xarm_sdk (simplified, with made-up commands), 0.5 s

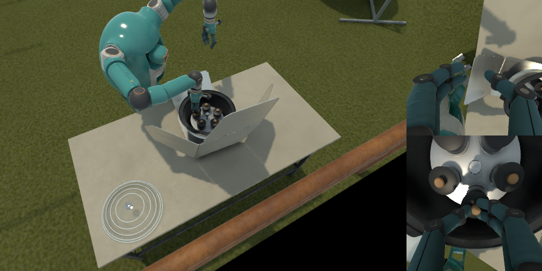R 451 -154 173, 0 1 -100, 16 -99 -1, 6, tips 0 -12 145, 12 12 147, -12 11 147. L 380 216 323, 0 1 -100, 82 -57 0, 33, tips 0 26 145, 12 -24 146, -12 -25 147. Base. Camera 793 -887 1185, -20 48 -85, 93 38 0
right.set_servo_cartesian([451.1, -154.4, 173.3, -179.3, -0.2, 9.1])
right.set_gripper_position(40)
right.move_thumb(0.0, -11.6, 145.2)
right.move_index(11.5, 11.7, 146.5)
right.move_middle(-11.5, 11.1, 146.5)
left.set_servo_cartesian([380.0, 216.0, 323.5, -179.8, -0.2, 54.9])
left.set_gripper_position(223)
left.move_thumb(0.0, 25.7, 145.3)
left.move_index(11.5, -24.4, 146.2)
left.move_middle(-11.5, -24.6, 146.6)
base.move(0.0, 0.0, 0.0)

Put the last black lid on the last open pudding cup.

right.set_servo_cartesian([447.9, -155.7, 157.1, -181.4, -1.2, 9.2])
right.set_gripper_position(0)
right.move_thumb(0.0, -0.3, 140.5)
right.move_index(11.5, 1.7, 142.5)
right.move_middle(-11.5, 1.8, 143.0)
left.set_gripper_position(225)
left.move_thumb(0.0, 26.5, 145.2)
left.move_index(11.5, -24.3, 146.3)
left.move_middle(-11.5, -23.9, 146.7)
base.move(-0.1, -0.1, 0.0)
